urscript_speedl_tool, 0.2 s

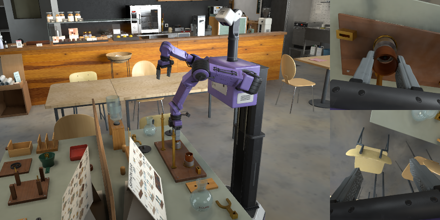R -22 527 2064, -10 99 11, -72 0 -70, 94. L 55 818 1660, 1 100 0, 28 0 -96, 43. Base. Camera 917, -1 36 93, 100 2 0

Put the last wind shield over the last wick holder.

speedl(in_tool([0.000, 0.000, 0.000, 0.00, 0.00, 0.00]), a=5) # right
rq_move(0) # right
speedl(in_tool([0.001, -0.001, 0.049, 0.00, 0.00, 0.00]), a=5) # left
rq_move(165) # left
set_base([0.000, 0.000, 0.00])
